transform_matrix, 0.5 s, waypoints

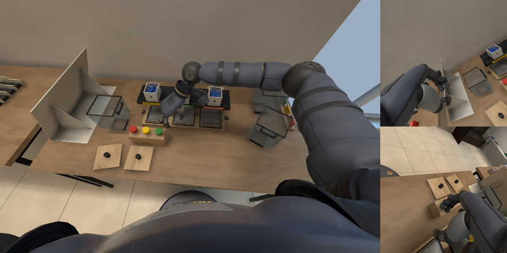R 463 0 900, 4 -5 -100, -36 93 -6, 48, tips 15 15 124, 24 79 125, 6 79 125, -10 40 66, -22 39 59. L 399 410 1176, 25 -4 -97, -95 16 -25, 16, tips 15 -31 124, 24 -62 125, 7 -62 125, -9 -40 66, -21 -39 60. Base. Camera 118 -11 1405, 52 -8 -85, -16 -99 0
right matrix: -0.933 -0.357 0.038 0.463 -0.358 0.932 -0.048 0.000 -0.018 -0.058 -0.998 0.900; gripper: 0.048; thumb: 0.015 0.015 0.124; index: 0.024 0.079 0.125; middle: 0.006 0.079 0.125; ring: -0.010 0.040 0.066; little: -0.022 0.039 0.059
left matrix: -0.166 -0.954 0.250 0.399 -0.986 0.160 -0.044 0.410 0.002 -0.254 -0.967 1.176; gripper: 0.016; thumb: 0.015 -0.031 0.124; index: 0.024 -0.062 0.125; middle: 0.007 -0.062 0.125; ring: -0.009 -0.040 0.066; little: -0.021 -0.039 0.060
base: 0.000 0.000 0.000

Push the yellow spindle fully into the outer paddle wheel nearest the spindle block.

right matrix: -0.704 -0.710 0.020 0.473 -0.710 0.704 0.022 0.137 -0.030 0.001 -1.000 0.877; gripper: 0.049; little: -0.021 0.039 0.059
left matrix: -0.166 -0.954 0.250 0.399 -0.986 0.160 -0.045 0.410 0.002 -0.254 -0.967 1.176; thumb: 0.015 -0.030 0.124; middle: 0.007 -0.063 0.125; ring: -0.010 -0.040 0.066; little: -0.021 -0.039 0.059
